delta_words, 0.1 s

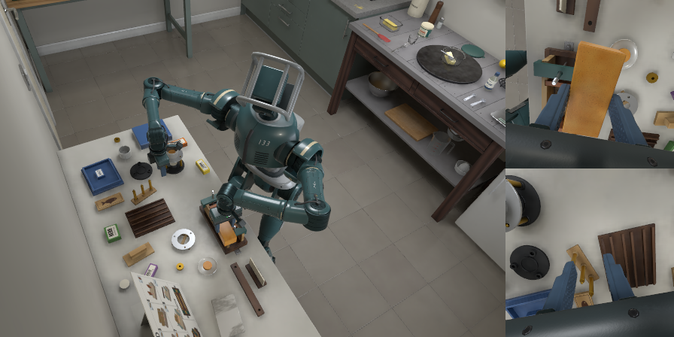R -282 1266 1029, 0 100 0, 50 0 -86, 35. L 1 1237 747, -2 100 0, -89 -1 -45, 50. Base. Camera 1449, 7 76 64, 100 -9 0

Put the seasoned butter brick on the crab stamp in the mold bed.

R right 0 L left 6 away 56 tipaway 1 ccw 2 close 2 B500500500
